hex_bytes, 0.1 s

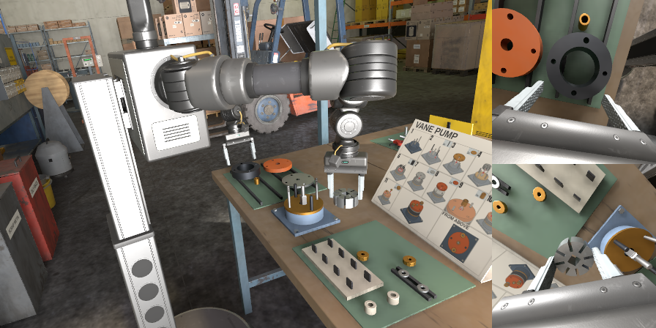R 237 456 854, 0 100 0, -94 0 35, 68. L -76 513 1365, 9 97 -23, -93 1 -36, 110. Base. Camera 575, -4 37 93, 99 11 0

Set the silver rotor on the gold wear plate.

7A58FE7778037FB81979F800800800800800800000800800800
